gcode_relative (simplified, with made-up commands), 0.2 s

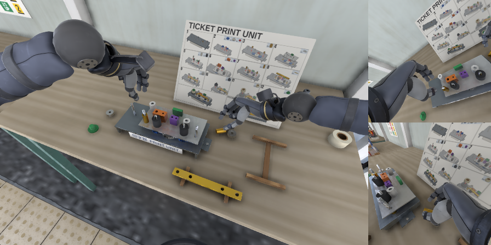R 523 -143 911, -12 60 -79, 98 19 -1, 18, tips 15 24 124, 15 70 125, 6 44 74, -10 40 67, -21 39 60. L 526 119 1040, 4 1 -100, -97 24 -4, 23, tips 14 -28 124, 24 -65 125, 6 -66 126, -10 -40 66, -22 -40 59. Base. Head 0 50. Camera 139 -11 1373, 64 1 -77, 0 -100 -1

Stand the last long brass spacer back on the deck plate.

T1 G91 G1 X-0.8 Y0.3 Z-9.6 A0.0 B0.0 C0.0 S18.1
T2 G91 G1 X0.0 Y0.0 Z0.0 A0.0 B0.0 C0.0 S23.0
